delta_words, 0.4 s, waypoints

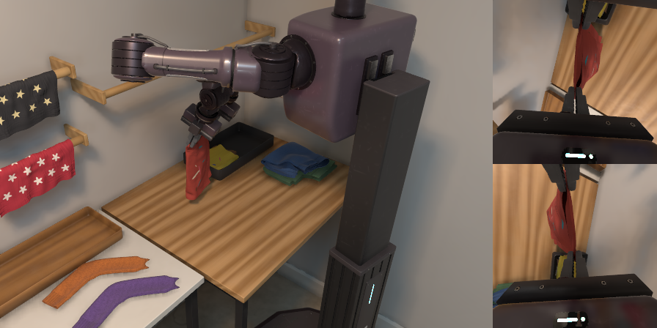R -105 733 1362, -43 89 15, -82 -45 35, 4. L -151 734 1251, -37 89 27, 82 45 -35, 3. Base. Camera 1822, 1 54 84, 100 -3 0

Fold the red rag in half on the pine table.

R right 1 down 1 near 1 open 2 L down 1 near 1 open 3 B500500500
